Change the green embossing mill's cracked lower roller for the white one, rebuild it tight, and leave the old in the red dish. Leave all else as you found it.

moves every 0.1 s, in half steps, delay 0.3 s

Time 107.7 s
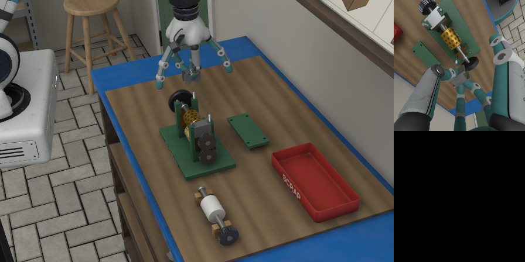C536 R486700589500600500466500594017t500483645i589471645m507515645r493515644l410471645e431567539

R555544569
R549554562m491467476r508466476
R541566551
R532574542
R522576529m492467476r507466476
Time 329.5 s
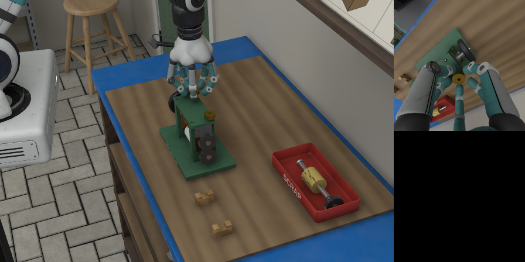C536 R486711584500600500592500539035t500475646i524493646m515520647r486521647l476492647e436571541

R497498499500398500500
R496498497500396500500
R499498498500396500500
R499498498500396500500
R499498498500396500500
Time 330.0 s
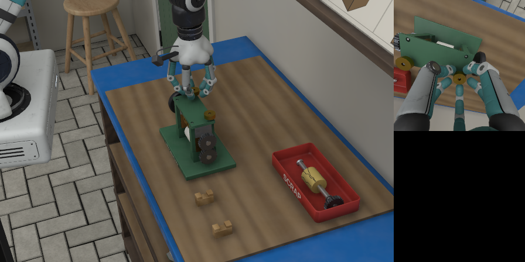C536 R486711584500600500520500598035t500475646i524493646m515520647r486521647l476492647e436571541

R498498496500396500500
R498496496500398500500
R496496497500398500500
R497498499502396499500
R499498498502396499500m499499500r500499500l501500500
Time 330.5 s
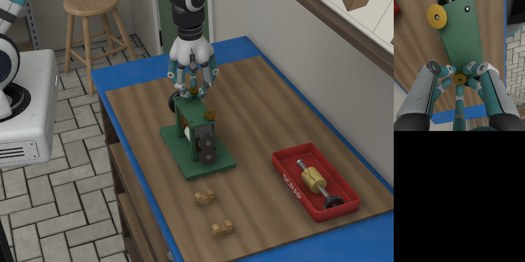C536 R486711584500600500430500571035t500475646i524493646m515520647r486521647l476492647e436571541

R499498498500398500500t500504500i496501500m497497500r502496500l504502500
R499498498500398500500m497496500l505502500
R499498498500422500500t500505500i495501500m497496500r503496500l505502500
R498498496500464500500t500505500i495501500m497495500r503496500l505502500
Rt500504500i495501500m500499500r501499500l505502500
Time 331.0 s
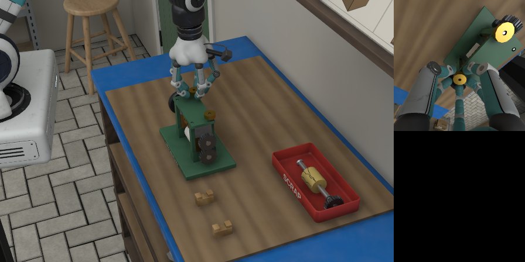C536 R486711584500600500401500483031t500477646i523493647m514519647r486519647l478493647e436571540

Rt500501500i499500499m499497499r502498499l502501499
Rt500505497i492503496m494491495r506492495l509503495
R499500498500528500500t500510495i486505492m490486491r511486491l515505491
R499498498500568500500t500512492i482506489m488483488r513483488l519506488
R499498498500594500500t500512493r512484489l518506489
R499498498500604500500
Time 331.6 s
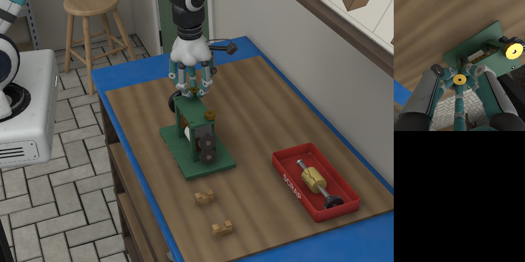C536 R486711584500600500409500459025t500481647i519494647m512517647r488517647l482494647e436571540

R499496498500604500500t500511494m487485489r511485490l517505490
R499496498499604498500
R499496498499604498500
R497496499502604499500
R499496498502604499500
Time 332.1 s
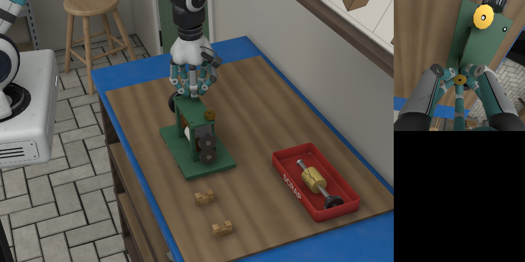C536 R486712584500600500408500538022t500482646i519494646m512515647r489516647l483495646e436571541

R499496498500604500500
R497496499500602500500
R499496498500602500500
R499496498500604500500
R499496498500604500500
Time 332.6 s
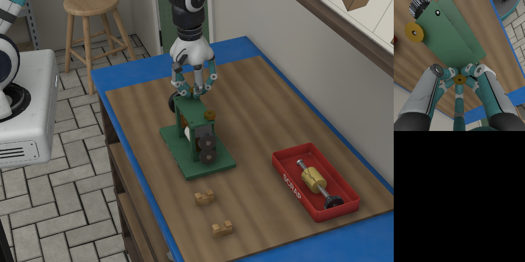C536 R486712584500600500480500598022t500481646i519494646m512515647r489515646l483494646e436571540

R500496500502604499500
R500496500502604499500m486486489r511486490
R500496500500604500500
R500496500500604500500
R500496500500604500500
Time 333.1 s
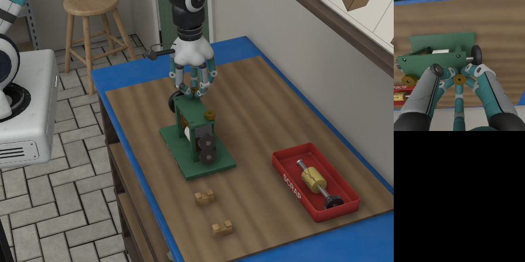C536 R486712584500600500569500572022t500481646i519494646m512515647r489515646l483494646e436571540

R500496500502604499500
R500496500502602499500
R500496500500602500500m488486490
R500496500500604500500
R499496498499604498500
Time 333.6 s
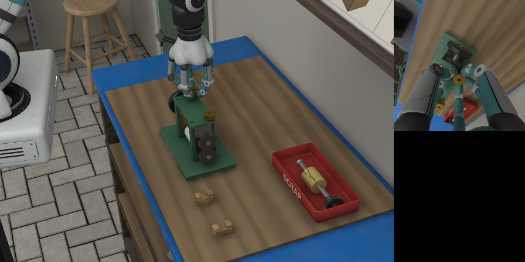C536 R486712584500600500599500484022t500481646i518494646m511515646r488515646l483493646e436571541

R499496498501604497500
R499496498502604499500
R501496497502604499500
R501496497500604500500t500507496i490504494m493491494r507491494l511504494
R499496498500602500500t500501499i498501499m499498499r501498499l502501499
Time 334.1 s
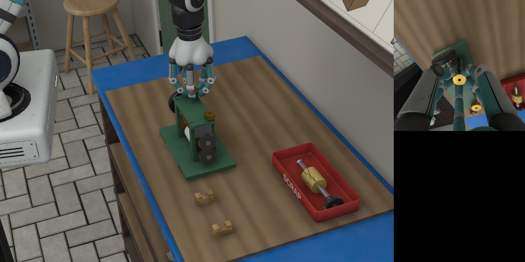C536 R486712584500600500543500410022t500481646i518494646m511516646r488515647l483494646e436571541

R499496498500590500500t500499500i501500500m500501500r500501500l499500500
R499496498500552500500
R499498498t500499500i501500500m500501500r500500499
R499498498500502500500t500499500l500499500
Rt500496500i503499500m502503499r498502499l497498499
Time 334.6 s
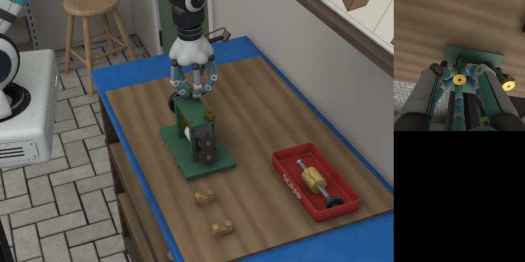C536 R486712584500600500453500412025t500480646i519494646m512517647r487517647l481494647e436571541

Rt500497500
Rr498502500
R496498497500488500500l498499500
R496498496502448499500t500499500i501500500r500501500l498500500
R496498496502412499500
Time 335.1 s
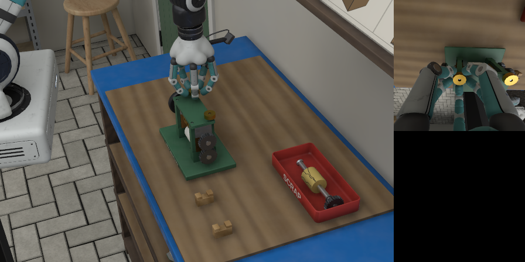C536 R486711584500600500446500416031t500477646i522493646m514519646r486519646l479492646e436571541

R498498496500400500500i501500500
R499498498500398500500
R499498498500396500500
R499498498500396500500
R499498498500396500500
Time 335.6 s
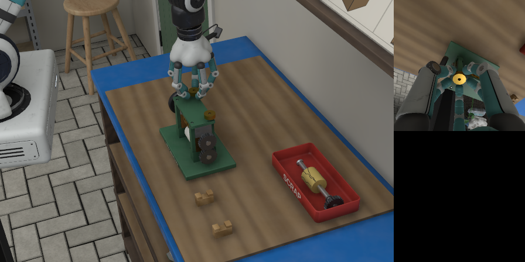C536 R486711584500600500498500400034t500476646i523493646m514520646r485520646l476492646e436571540

R498498496500396500500
R496498497500398500500
R497498499502398499500
R499498498502396499500
R498498496500396500500
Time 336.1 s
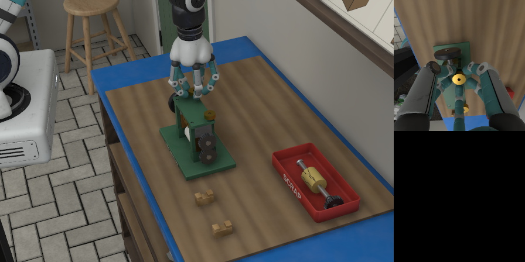C536 R486712584500600500582500442034t500475646i523493646m514520646r485520646l476492646e436571540

R498498496500396500500
R499498498500396500500
R499498498500398500500
R499498498500398500500
R499498498500396500500
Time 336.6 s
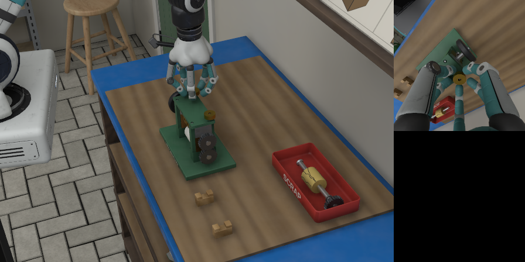C536 R486712584500600500594500534034t500475646i523493646m514520646r485520646l476492646e436571540

R499498498499396498500
R496498497499396498500
R496496497500398500500
R499496498500398500500
R499498498500396500500
